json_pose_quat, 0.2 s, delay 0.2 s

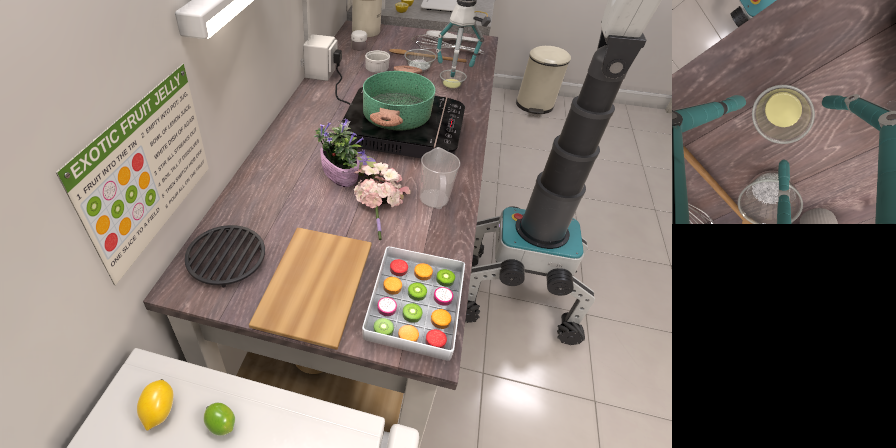R 436 -120 77, 0 0 -100, 88 48 0, 104, tips 0 -59 199, 50 29 200, -51 29 200. Base. Camera 412 1464 808, 20 -69 -69, -96 -27 0
{"arm": {"position": [0.436, -0.120, 0.077], "rotation": [0.001, 0.509, 0.861, -0.001], "gripper": 0.104, "thumb": [0.000, -0.059, 0.199], "index": [0.050, 0.029, 0.200], "middle": [-0.051, 0.029, 0.200]}, "base": [0.000, 0.000, 0.000]}

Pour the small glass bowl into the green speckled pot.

{"arm": {"position": [0.435, -0.120, 0.075], "rotation": [0.002, 0.509, 0.861, 0.001], "gripper": 0.105, "index": [0.051, 0.030, 0.200], "middle": [-0.051, 0.030, 0.199]}}
